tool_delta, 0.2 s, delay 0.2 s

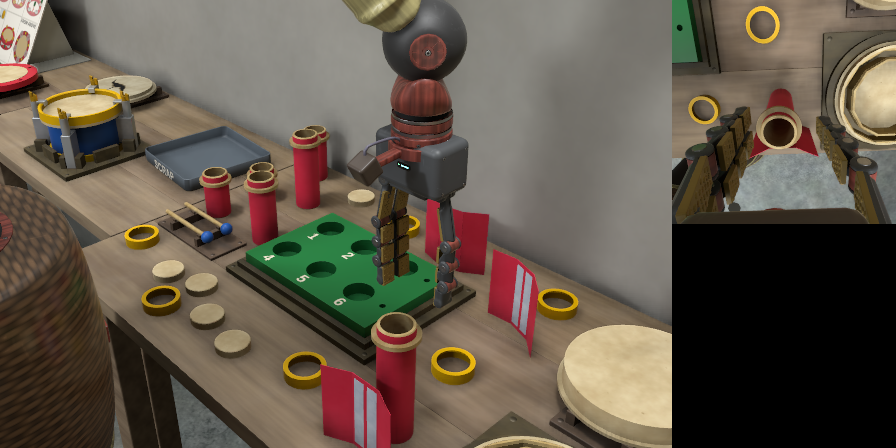R 82 501 752, 0 100 0, 67 0 -74, 64. Base. Camera 732, -1 50 87, 100 2 0

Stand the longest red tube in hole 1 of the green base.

R474492514500500500500 B500500500
